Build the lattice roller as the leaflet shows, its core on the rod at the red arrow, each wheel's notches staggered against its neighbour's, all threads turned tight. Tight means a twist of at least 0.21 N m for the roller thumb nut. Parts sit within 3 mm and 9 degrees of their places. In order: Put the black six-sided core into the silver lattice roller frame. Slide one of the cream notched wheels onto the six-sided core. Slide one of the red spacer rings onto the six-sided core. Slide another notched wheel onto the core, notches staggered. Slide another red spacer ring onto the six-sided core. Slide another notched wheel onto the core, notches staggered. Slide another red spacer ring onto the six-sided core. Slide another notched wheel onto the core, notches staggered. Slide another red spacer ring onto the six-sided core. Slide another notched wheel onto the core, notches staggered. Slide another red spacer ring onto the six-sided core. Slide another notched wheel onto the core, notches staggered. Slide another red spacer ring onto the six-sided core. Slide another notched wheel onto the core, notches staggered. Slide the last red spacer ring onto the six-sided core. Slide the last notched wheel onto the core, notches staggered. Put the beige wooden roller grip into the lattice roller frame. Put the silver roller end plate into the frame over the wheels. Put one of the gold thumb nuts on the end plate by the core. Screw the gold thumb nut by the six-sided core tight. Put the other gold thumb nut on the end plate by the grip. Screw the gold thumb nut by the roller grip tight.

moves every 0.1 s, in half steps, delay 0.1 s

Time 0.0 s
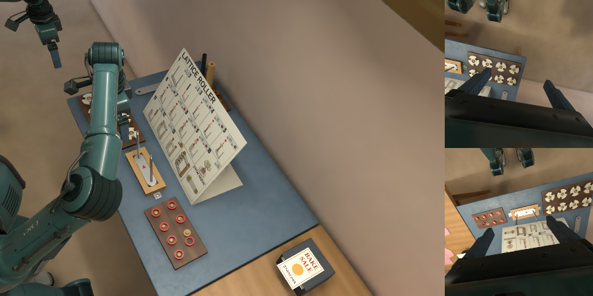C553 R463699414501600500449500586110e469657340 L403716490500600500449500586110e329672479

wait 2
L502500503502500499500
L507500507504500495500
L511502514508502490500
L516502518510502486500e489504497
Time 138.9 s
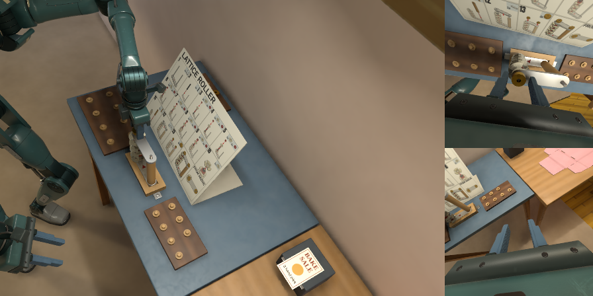C553 R443728339571570510514500401039e332678313 L473739438500600499554499416042e447675509

L500500500500402500500
L500500500500404500500
L500500500500410500500
L500500500500444500500
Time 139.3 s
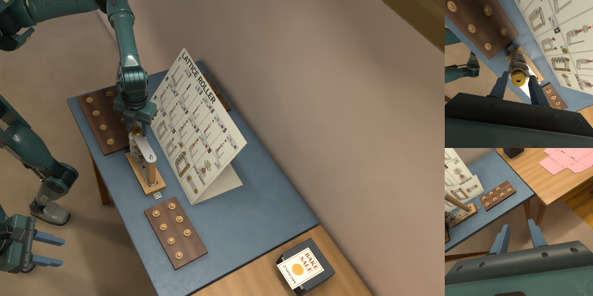C553 R443728339571570510514500401039e332678313 L473739438501600499597499475042e447672509

L500500500500480500500
hold
hold
L500500500501500502460
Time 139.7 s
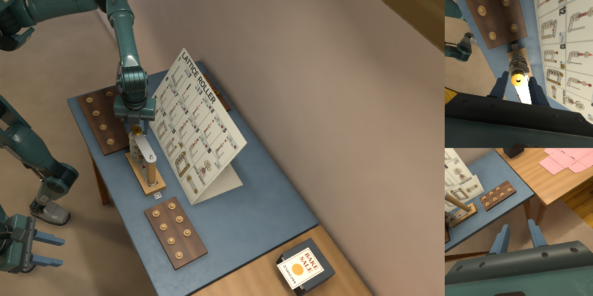C553 R443728339571570510514500401039e332678313 L473739438501600499600499500042e447672508

L500500500501500502460
L500500500500502500460
hold
hold
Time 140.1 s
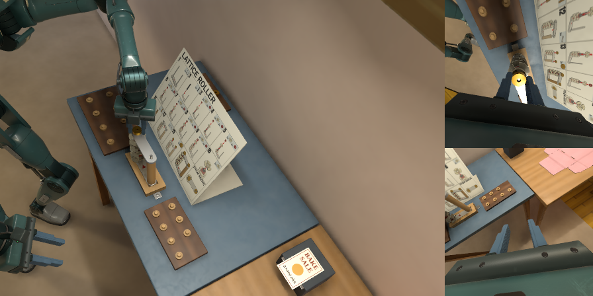C553 R443728339571570510514500401039e332678313 L473739438500600499600500499028e447672508

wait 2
L500502500
L500504500500508500500
L500504500500548500500
L500504500500592500500
L500504500500612500500e501506502
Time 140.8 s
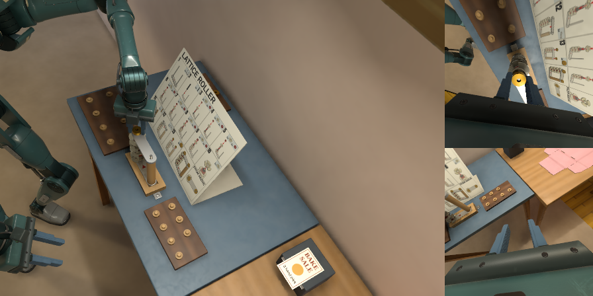C553 R443728339571570510514500401039e332678313 L473739438500600499599500484028e447672508

L500504500500616500500
L500504500500616500500
L500504500500616500500
L500504500500618500500
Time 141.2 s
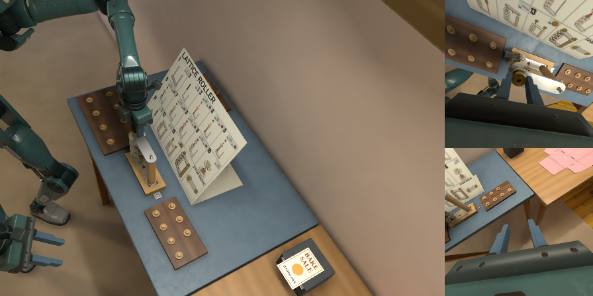C553 R443728339571570510514500401039e332678313 L473739438501600499552499415028e447674509

L500504500500618500500
L500504500500616500500e501508502
L500504500500616500500
L500504500500616500500
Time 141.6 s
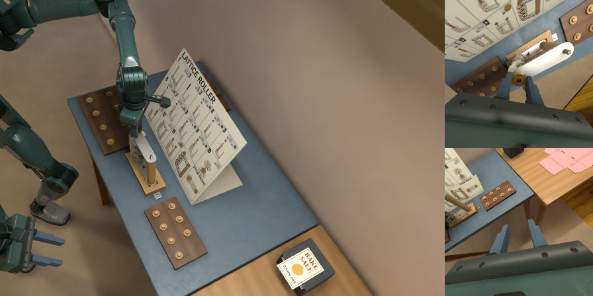C553 R443728339571570510514500401039e332678313 L473739438501600499467499406028e448677509

L501504502500616500500
L501504502500618500500e500502500
L500504500500616500500
L500504500502616499500
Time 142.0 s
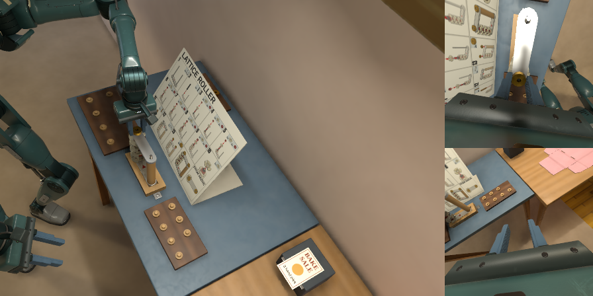C553 R443728339571570510514500401039e332678313 L473739439500600499406500466028e448678510

L501504502500616500500
L501504502500614500500
L500504500500614500500
L500504500500616500500e502506499
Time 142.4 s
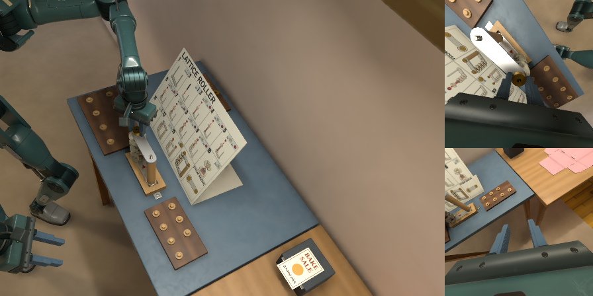C553 R443728339571570510514500401039e332678313 L473739439500600499414501551028e448680510

L501504502500618500500
L501504502500618500500
L500504500500616500500
L500504500500616500500e500502500
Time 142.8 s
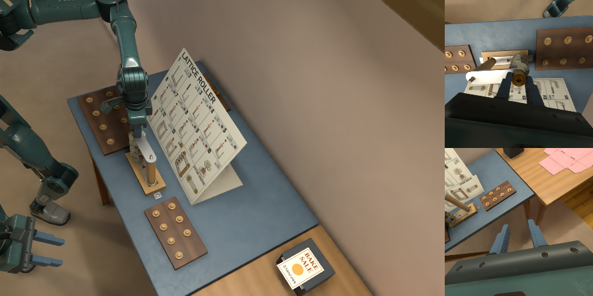C553 R443728339571570510514500401039e332678313 L473739439500600499486501599028e448681510

L501504502500614500500
L501504502500616500500
L500504500500608500500
L500504500500566500500
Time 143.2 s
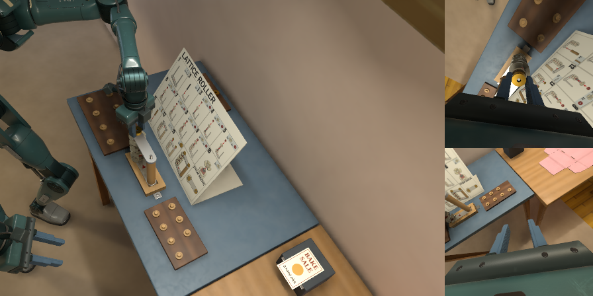C553 R443728339571570510514500401039e332678313 L473739439500600499568501574028e448682510

hold
hold
L501504502500500500500
hold
L500504500500492500510
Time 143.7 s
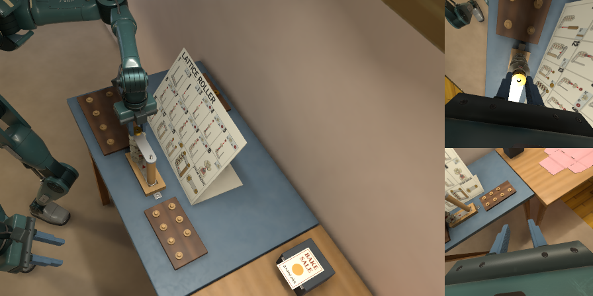C553 R443728339571570510514500401039e332678313 L473739439500600499586501551028e449683510

L500504500500450500500
L500502500500406500500e499488498
L500500500502386499500
L500498500500384500500
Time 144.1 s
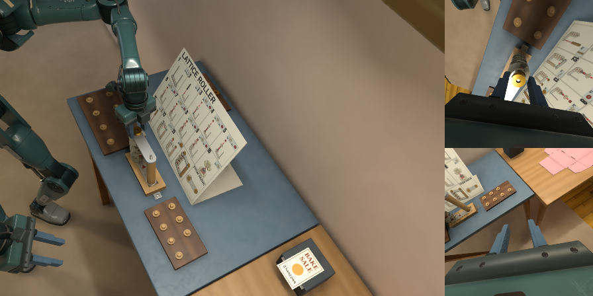C553 R443728339571570510514500401039e332678313 L473740439500600499570501571038e448682510

L500498500500384500500
L500498500500382500500
L500500500500382500500
L500500500500384500500
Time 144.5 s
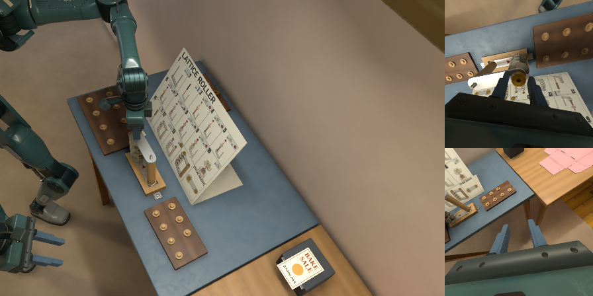C553 R443728339571570510514500401039e332678313 L473740439500600499478501598038e448681510

L500500500500384500500e499488498
L500500500500384500500
L500500500500386500500
L500500500500386500500
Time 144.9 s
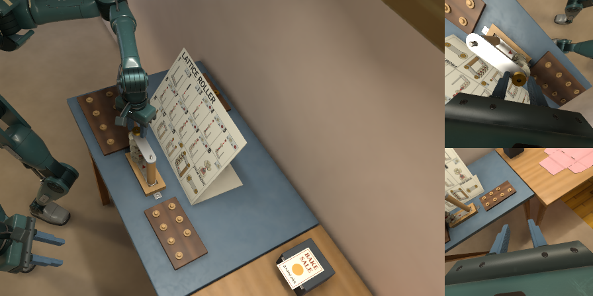C553 R443728339571570510514500401039e332678313 L473740439500600499410500543038e448679510

L500498500500384500500
L500498500500384500500
L500500500500384500500e497484499
L500500500500384500500
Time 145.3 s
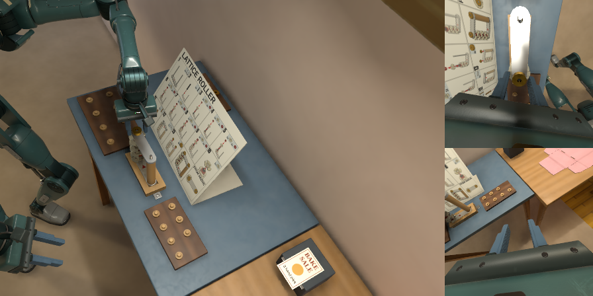C553 R443728339571570510514500401039e332678313 L473739439500600499405500468038e448679510

L500500500502384499500
L500500500500384500500
L500500500500382500500
L501500502500384500500
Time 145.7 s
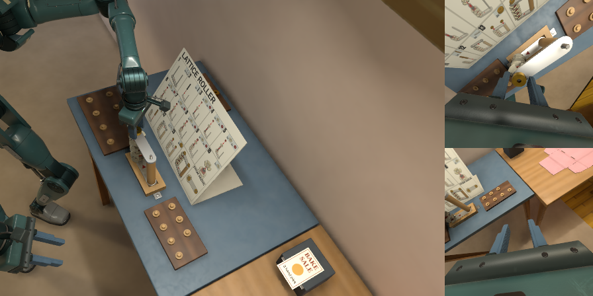C553 R443728339571570510514500401039e332678313 L473739438500600499476499403038e448676509

L500500500500384500500
L500500500500384500500e498486497
L500500500500384500500
L500498500500386500500
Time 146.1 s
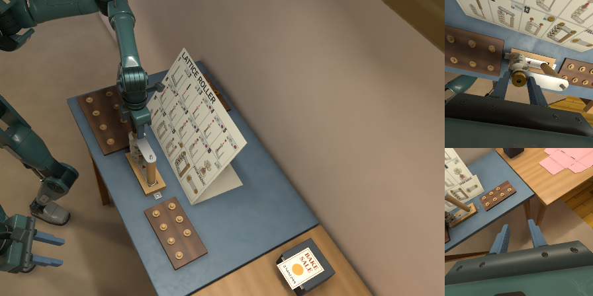C553 R443728339571570510514500401039e332678313 L473740439500600499551499414038e447674509

L500498500500384500500
L500500500500390500500
L500500500500434500500
hold
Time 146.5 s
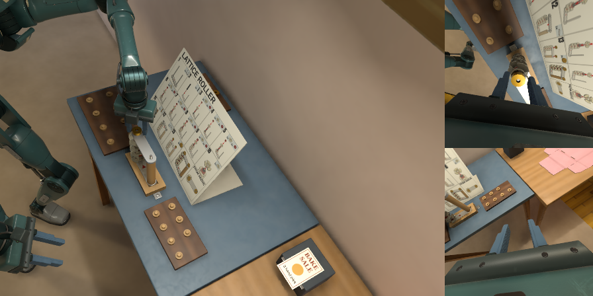C553 R443728339571570510514500401039e332678313 L474739439501600499600499495038e447672509

L500500500
hold
L500500500500500500462
hold
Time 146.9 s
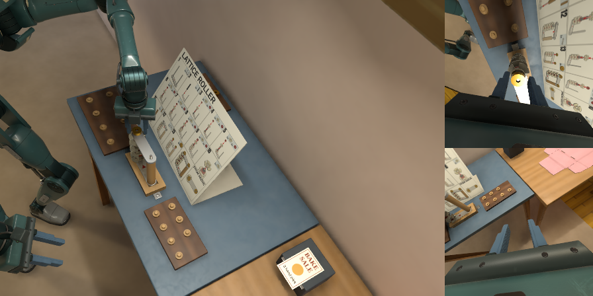C553 R443728339571570510514500401039e332678313 L474739439501600499600499504038e447672509

hold
hold
L500500500500508500500
L500500500500550500500e500500500
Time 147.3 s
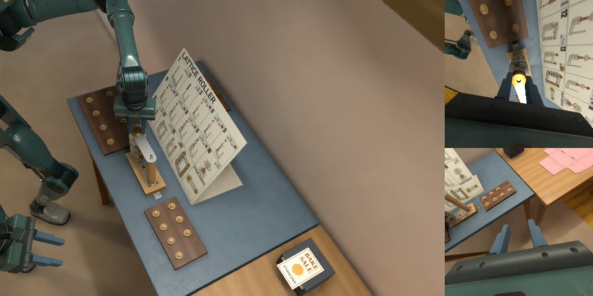C553 R443728339571570510514500401039e332678313 L473739439501600499600499504026e447672509

L500500500500594500500
L500500500500612500500
L500500500500616500500
L500500500501616502500
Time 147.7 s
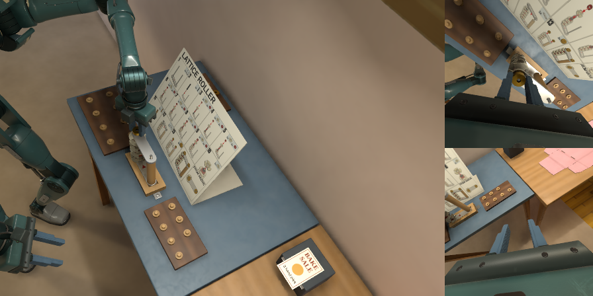C553 R443728339571570510514500401039e332678313 L474739439501600499579499439026e447673509

L500500500501616502500e502506499
L500500500500616500500
L500500500500618500500
L500500500500616500500
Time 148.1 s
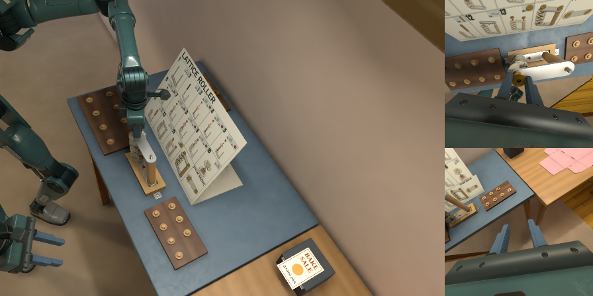C553 R443728339571570510514500401039e332678313 L474739438500600499502499400026e448676509

L500500500500614500500
L498500501500616500500e500502500
L498500501500618500500
L498500501500618500500
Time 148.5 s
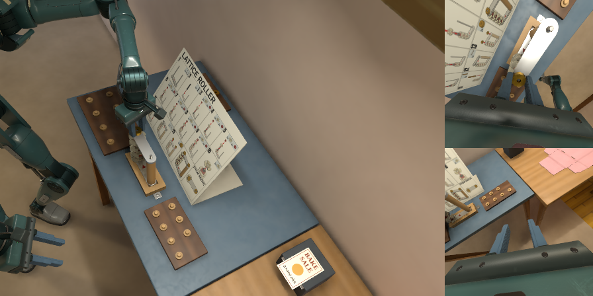C553 R443728339571570510514500401039e332678313 L473739438500600499424499435026e448677510

L500500500500616500500
L500500500500614500500
L498500501500616500500
L499500503499616498500e499498503
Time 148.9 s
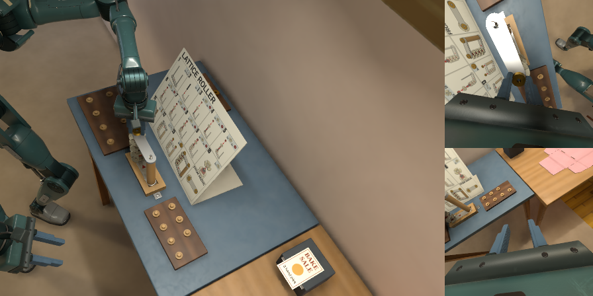C553 R443728339571570510514500401039e332678313 L473739438500600499402500519026e448680510

L501500502500616500500
L501500502500618500500
L500500500500616500500
L500500500499616498500
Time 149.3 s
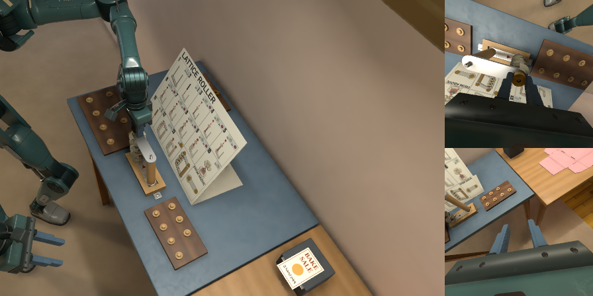C553 R443728339571570510514500401039e332678313 L473739439500600499453501588026e448680510

L500500500499616498500
L500500500500616500500e500500500
L500500500500616500500
L500500500499616498500
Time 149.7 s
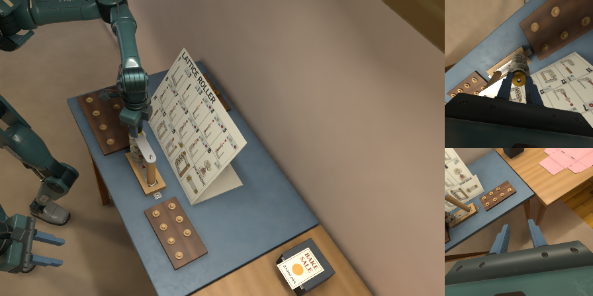C553 R443728339571570510514500401039e332678313 L473740439500600499539501592026e448682510

L500500500500606500500
L500500500500566500500
L500500500500524500500
hold
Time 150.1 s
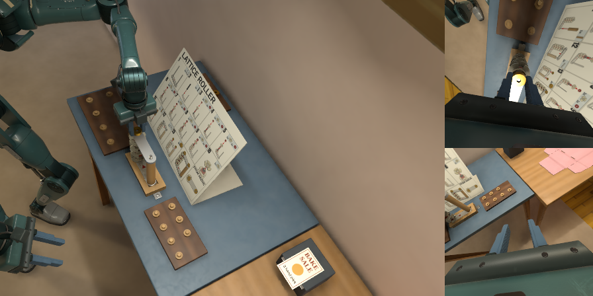C553 R443728339571570510514500401039e332678313 L473740439500600499586500552026e448683510

hold
L500500500500450500512
L500500500500400500500e498488501
L500500500500384500500
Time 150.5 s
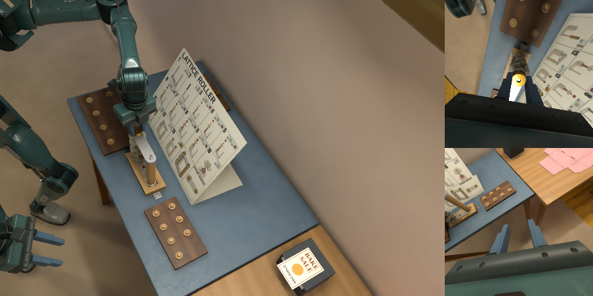C553 R443728339571570510514500401039e332678313 L473740439500600499570500572030e448683510

L500500500500384500500
L502500499500384500500
L502500499500384500500
L500500500500386500500
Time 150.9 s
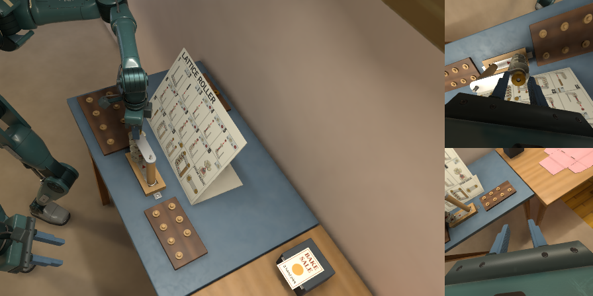C553 R443728339571570510514500401039e332678313 L473740439500600500488500599038e448681510

L500500500500384500500e498490501
L500500500500382500500
L498500501500384500500
L500500500500386500500
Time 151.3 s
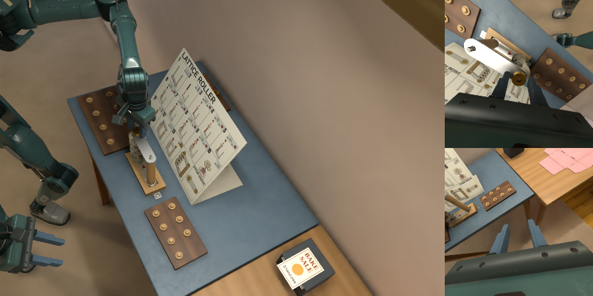C553 R443728339571570510514500401039e332678313 L473740439500600499415500553038e448680510

L500500500500384500500
L500500500500384500500e498490501
L500500500500384500500
L500500500500384500500
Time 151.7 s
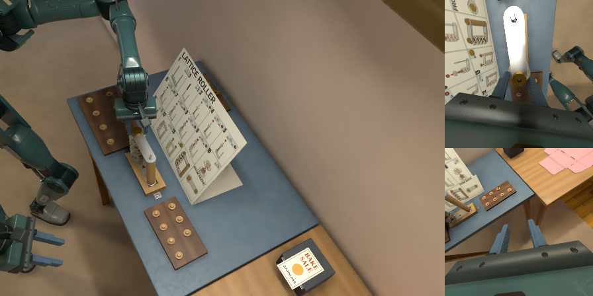C553 R443728339571570510514500401039e332678313 L473740439500600499405499468038e448679510

L500500500502384499500
L500500500502384499500
L500500500500384500500e497486499
L500500500500386500500
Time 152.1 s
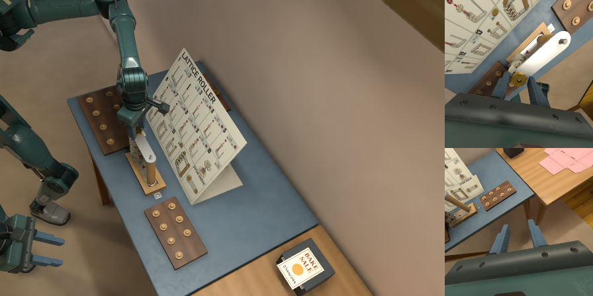C553 R443728339571570510514500401039e332678313 L473740439500600499466499406038e448678509

L500500500500384500500
L500500500500384500500
L501500502500384500500
L500500500500384500500
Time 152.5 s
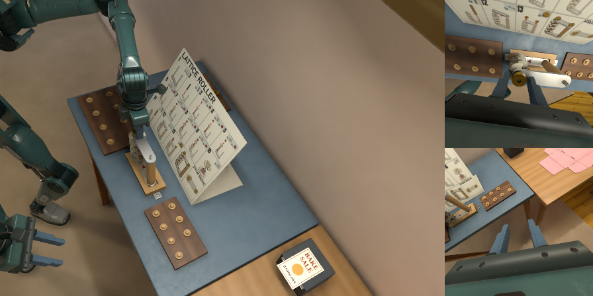C553 R443728339571570510514500401039e332678313 L473740439500600499552499414038e447675509

L500500500500386500500e498486497
L500500500500384500500
L500500500500390500500
L498500501500432500500
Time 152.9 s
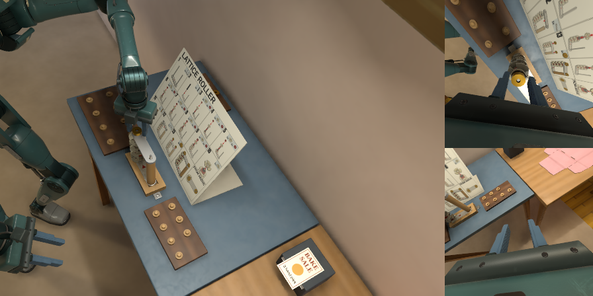C553 R443728339571570510514500401039e332678313 L474740439501600499599499485038e447673509

L500500500500478500500
L500500500
hold
L500500500500500500462
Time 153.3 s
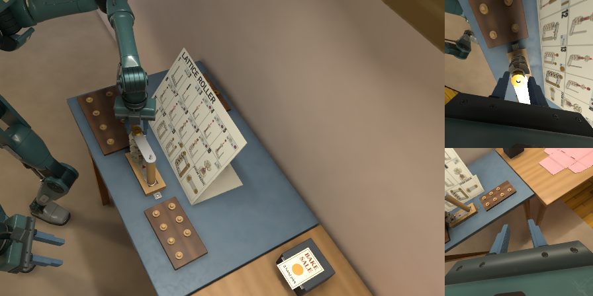C553 R443728339571570510514500401039e332678313 L473740439501600499600499505038e447672509

hold
hold
hold
L500500500500508500500
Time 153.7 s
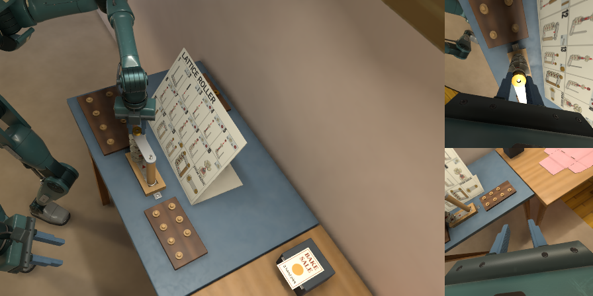C553 R443728339571570510514500401039e332678313 L473740439501600499600499505027e447672509

L500500500500550500500
L500500500500594500500
L502500499500612500500e502506499
L502500499500616500500
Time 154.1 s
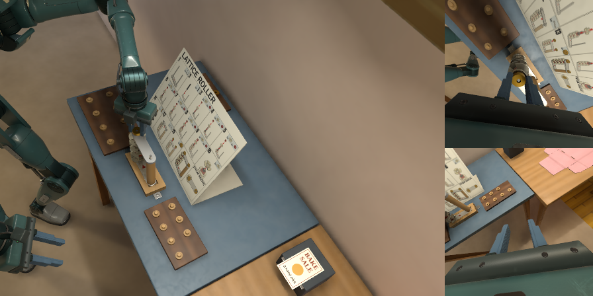C553 R443728339571570510514500401039e332678313 L473740439500600499591499458026e447674509

L500500500500616500500
L499500498500616500500
L499500498500616500500
L500500500500618500500
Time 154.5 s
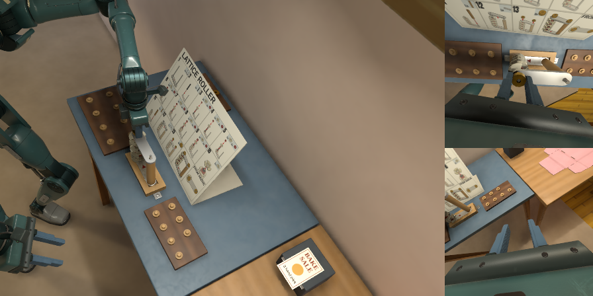C553 R443728339571570510514500401039e332678313 L474740439500600499525499403026e448676509

L500500500500618500500e500502500
L500500500500616500500
L500500500500616500500
L500500500500618500500
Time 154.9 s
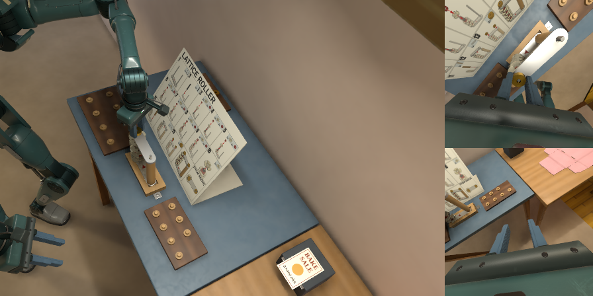C553 R443728339571570510514500401039e332678313 L474740438500600499440499420026e448677509

L498500501500616500500
L498500501500616500500
L498500501500616500500e500500500
L500500500500616500500
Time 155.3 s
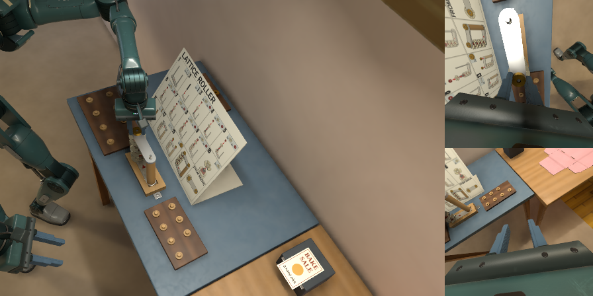C553 R443728339571570510514500401039e332678313 L473740438500600499400500497026e448680509

L500500500500616500500
L498500501500616500500
L498500501500618500500
L500500500500616500500
